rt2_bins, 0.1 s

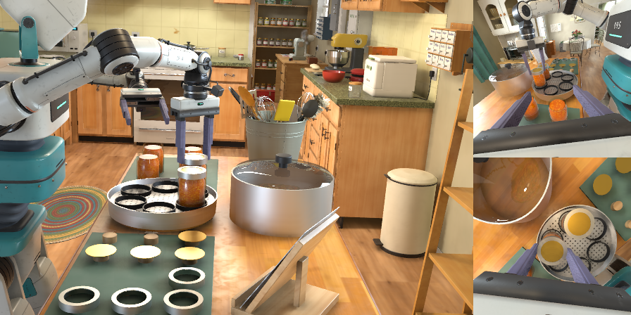R 501 -1 151, 0 0 -100, -83 -55 0, 72. L 356 243 201, 24 -91 -34, -97 -25 0, 108. Camera 496 -1515 561, 8 96 -26, 100 -7 5

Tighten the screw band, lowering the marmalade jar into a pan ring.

0 128 128 125 128 128 128 129 128 128 128 128 128 128 39
